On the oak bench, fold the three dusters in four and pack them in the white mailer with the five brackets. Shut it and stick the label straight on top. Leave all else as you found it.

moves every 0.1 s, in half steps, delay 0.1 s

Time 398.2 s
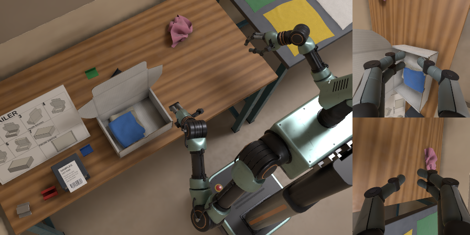C568 R604867489430569518448433553023t500480646i512519646m488519647e688864426 L520873408475576560543565437023t500520645i512481646m488481646e542854298

B526553499
B526554499
B524550499
B520541499
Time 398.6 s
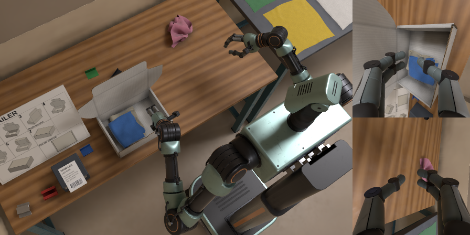C568 R581867486430569518448433553023t500480646i512519646m488519647e669864423 L497874405475576560543564437023t500520645i512481646m488481646e524855296

B515531499
B509517499
hold
hold
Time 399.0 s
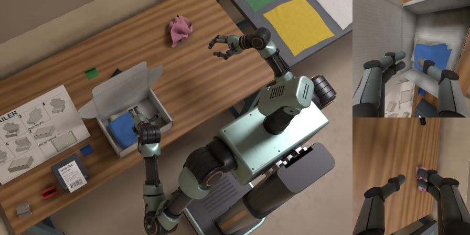C568 R566867483431570519448434553023t500480646i512519646m488519647e655864421 L481874403476576560543564437023t500520645i512481646m488481646e509854294

hold
hold
hold
hold
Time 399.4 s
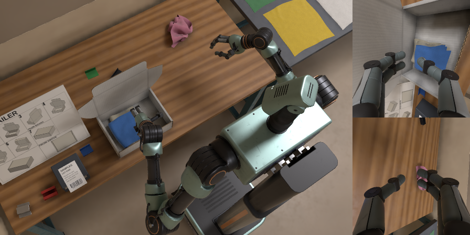C568 R568867484430569519448433554023t500480646i512519646m488519647e655864421 L484873404475576560543564437023t500520645i512481646m488481646e509854294

hold
hold
hold
R500498500498504501500t500492499i500508500m500508500
